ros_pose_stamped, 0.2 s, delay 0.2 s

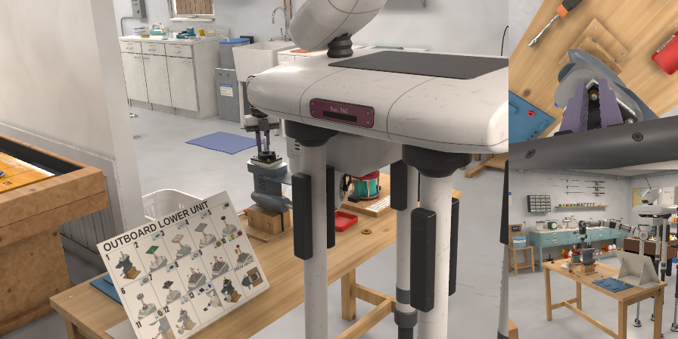R 792 -313 277, 0 0 -100, -52 -85 0, 14. Base. Camera -610 892 858, 73 -60 -33, -65 -75 -7
pose: {position: {x: 0.7923, y: -0.3131, z: 0.2766}, orientation: {x: -0.963, y: 0.270, z: 0.001, w: 0.001}}
gripper: {position: 0.0144}
base: {forward: 0.0000, left: 0.0000, turn_left: 0.000}

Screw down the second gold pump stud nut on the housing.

pose: {position: {x: 0.7900, y: -0.3094, z: 0.2767}, orientation: {x: -0.998, y: 0.067, z: 0.001, w: 0.001}}
gripper: {position: 0.0004}
